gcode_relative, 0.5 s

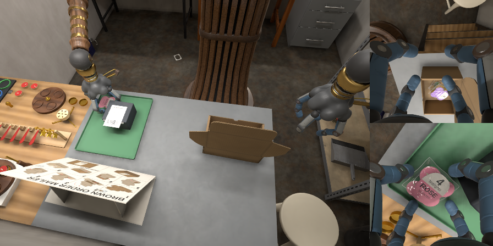R 523 -582 28, 0 -2 -100, 100 0 0, 87, tips 0 -53 179, 53 0 179, 0 53 179, -52 0 178. L 611 320 198, 0 0 -100, 73 68 0, 71, tips 0 45 179, 45 0 179, 0 -45 179, -45 -1 179. Base. Camera 1058 -45 862, -49 -12 -86, -18 98 -4

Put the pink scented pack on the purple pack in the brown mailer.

T1 G91 G1 X-0.5 Y0.6 Z-3.9 A0.0 B0.0 C0.0 S75.3
T1 M100 (thumb) 0.0 9.1 0.0
T1 M100 (index) -8.1 0.0 0.1
T1 M100 (middle) 0.0 -8.2 -0.3
T1 M100 (ring) 8.8 0.0 0.0
T2 G91 G1 X-0.1 Y0.5 Z-0.1 A0.0 B0.0 C0.0 S70.7
